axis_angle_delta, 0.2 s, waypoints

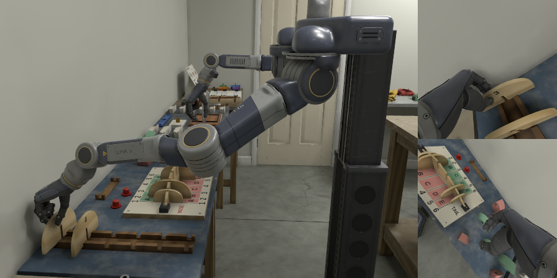R 414 -458 202, -24 -8 -97, 91 33 -26, 27, tips 15 26 125, 23 68 126, 7 68 126, -10 40 66, -21 39 60. L 739 225 62, 10 0 -99, -99 0 -10, 4, tips 15 -37 125, 24 -56 126, 6 -57 126, -9 -40 62, -21 -39 56. Base. Camera 238 1115 553, 8 -96 -27, -100 -9 -1

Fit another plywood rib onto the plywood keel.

right position: 0.0 0.0 0.0; gripper: 2.7; thumb: 0.0 0.1 0.0; index: 0.0 0.0 0.0; middle: 0.0 0.0 0.0; ring: 0.0 0.0 0.0; little: 0.0 0.0 0.0
left position: -0.2 -0.2 2.4; rotation: 0.04 0.05 -1.00 0.8; gripper: 0.0; thumb: 0.1 -1.3 -0.4; index: -0.2 0.7 -0.3; middle: 0.0 0.6 -0.3; ring: 0.0 0.0 -0.3; little: 0.0 -0.1 -0.2
base: 0.0 0.0 0.0
